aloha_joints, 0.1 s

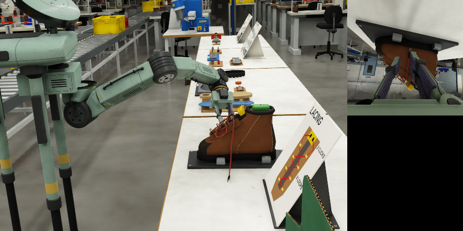R joints 20 120 -118 84 -91 116 -47, 777 -43 110, -3 -85 -53, 99 3 -10, 24. Torso joints 617. Base. Camera 463 -1659 647, 7 95 -29, 100 -8 -5
[0.344, 2.087, -2.062, 1.459, -1.583, 2.019, -0.820, 0.20, 0.617, 0.000, 0.000, 0.000]

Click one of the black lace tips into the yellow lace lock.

[0.273, 2.057, -2.214, 1.422, -1.639, 2.014, -0.810, 0.20, 0.618, 0.000, 0.000, 0.000]
